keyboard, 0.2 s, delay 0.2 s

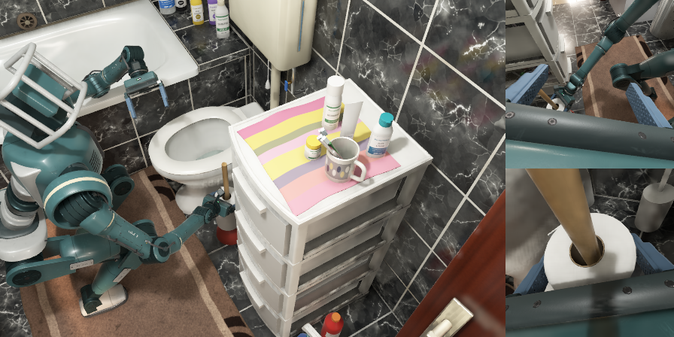R -121 1569 1081, 40 54 74, 88 0 -48, 101. L -366 1082 1122, 31 49 -81, -95 25 -21, 110. Camera 1844, -1 78 62, 100 1 0

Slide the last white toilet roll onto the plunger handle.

R> z9
